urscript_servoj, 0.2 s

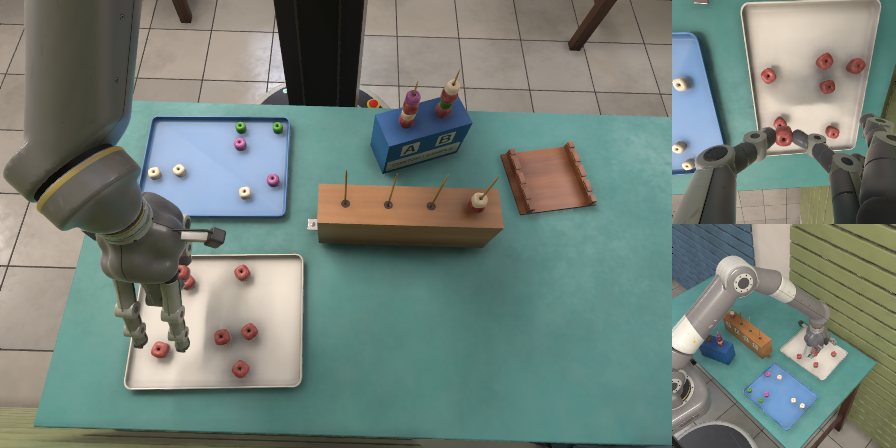R joints -3 48 -14 90 5 47 -36, 676 -73 904, 5 0 -100, 99 9 5, 18, tips 0 -22 175, 30 105 171, 0 20 178, -30 105 171. Torso joints 828. Base. Camera 797 183 1512, -36 -5 -93, -17 98 1
servoj([-0.0529, 0.8457, -0.2470, 1.5776, 0.0876, 0.8157, -0.6334])
rq_move(224)
set_thumb([0.000, -0.022, 0.175])
set_index([0.030, 0.105, 0.171])
set_middle([0.000, 0.020, 0.178])
set_ring([-0.030, 0.105, 0.171])
set_torso([0.828])
set_base([0.000, 0.000, 0.0000])

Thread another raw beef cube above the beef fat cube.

servoj([-0.1348, 0.7649, -0.2603, 1.6525, 0.0678, 0.8316, -0.5737])
rq_move(249)
set_thumb([0.000, -0.014, 0.172])
set_index([0.030, 0.097, 0.175])
set_middle([0.000, 0.008, 0.174])
set_ring([-0.030, 0.097, 0.175])
set_base([0.000, 0.000, -0.0002])
